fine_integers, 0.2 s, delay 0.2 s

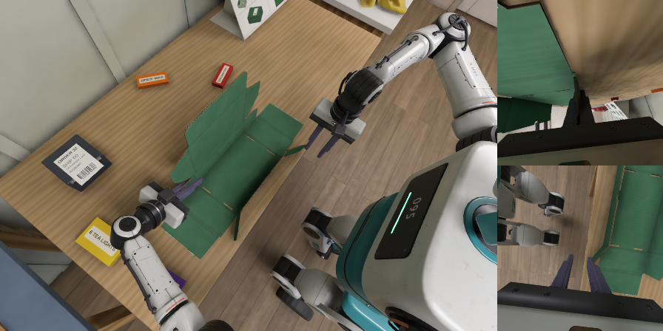R 347 -151 94, 1 12 -99, 100 2 1, 34. L 582 137 23, 2 -85 -53, 100 2 0, 2. Base. Camera 354 276 743, 17 -36 -92, -79 -60 9
34666,-15141,9427,-21397,-21878,-1416,3432,58229,13749,2259,15905,16246,-8770,239,0,0,0

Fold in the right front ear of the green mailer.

34882,-14343,3769,-21591,-22353,-2213,3432,58238,13730,2166,15970,16261,-8712,0,-4,1,1
